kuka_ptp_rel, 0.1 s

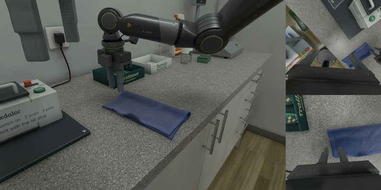R joints 31 31 68 -151 101 -52, 570 -432 61, 0 0 -100, -75 66 0, 32. L joints 76 -22 41 4 -111 36, 608 -120 261, 0 0 -100, 0 -100 0, 110. Torso joints 884. Camera 507 130 299, -4 -90 -44, -100 5 0

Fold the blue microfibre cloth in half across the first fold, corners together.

R: PTP_REL {A1 -0.06, A2 -0.16, A3 -0.41, A4 -0.17, A5 -0.44, A6 -0.16}
